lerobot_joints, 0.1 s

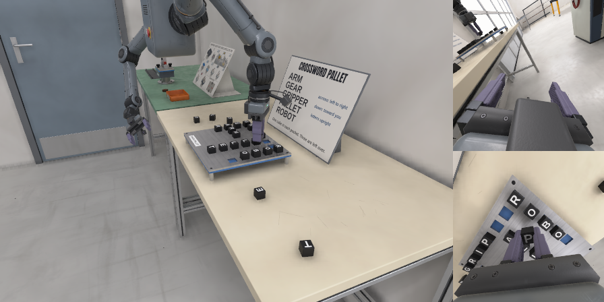R joints 28 123 -77 121 -39 6 -45, 152 -595 935, 0 0 -100, -65 -76 0, 24. L joints -47 35 -58 88 -18 32 -78, -192 -19 769, 8 -98 -20, -80 6 -60, 94. Torso joints 448. Base. Camera -263 -1388 1324, 32 84 -45, 93 -36 -2
{"right_j1.pos": 28.1, "right_j2.pos": 123.5, "right_j3.pos": -76.8, "right_j4.pos": 120.8, "right_j5.pos": -39.1, "right_j6.pos": 5.9, "right_j7.pos": -45.2, "right_grip.pos": 25, "left_j1.pos": -47.0, "left_j2.pos": 35.0, "left_j3.pos": -58.5, "left_j4.pos": 88.2, "left_j5.pos": -18.5, "left_j6.pos": 31.6, "left_j7.pos": -78.0, "left_grip.pos": 100, "t1.pos": 448.4, "forward.pos": 0.0, "left.pos": 0.0, "turn_left.pos": 0.0}

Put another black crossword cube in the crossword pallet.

{"right_j1.pos": 24.4, "right_j2.pos": 120.6, "right_j3.pos": -69.1, "right_j4.pos": 123.3, "right_j5.pos": -41.9, "right_j6.pos": 3.7, "right_j7.pos": -60.3, "right_grip.pos": 16, "left_j1.pos": -47.0, "left_j2.pos": 35.0, "left_j3.pos": -58.5, "left_j4.pos": 88.2, "left_j5.pos": -18.5, "left_j6.pos": 31.6, "left_j7.pos": -78.0, "left_grip.pos": 100, "t1.pos": 448.3, "forward.pos": -0.1, "left.pos": 0.1, "turn_left.pos": 0.0}
